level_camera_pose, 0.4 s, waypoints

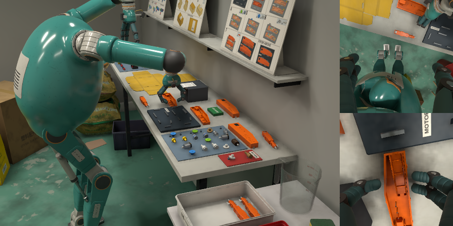R 1 652 1654, 1 100 -1, -99 1 -17, 48, tips 0 -33 130, 12 32 131, -12 32 131. L -193 350 1699, 0 100 0, 50 0 -87, 126, tips 0 75 145, 12 -74 147, -12 -74 147. Base. Camera 661, -1 39 92, 100 2 0
R500663664501600499401501483048t500500500i500500500m500500500 L452587675500600500550500413126t500500500i500500500m500500500 B500500500

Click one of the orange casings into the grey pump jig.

R500664664501600499401501484042t500504500i500495500m500495500
